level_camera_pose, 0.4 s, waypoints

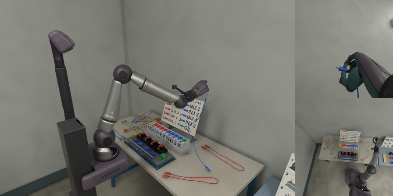R 338 325 1111, 52 33 79, 62 -78 -8, 2, tips 17 34 106, 19 58 108, 6 45 63, -10 43 56, -22 42 51. Base. Camera 903, -1 32 95, 100 4 0
R584581528552533579562422492002t500500500i500500500m500500500r500500500l500500500 B500500500

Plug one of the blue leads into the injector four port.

R584582528551533579562422493000t502507497i502492495
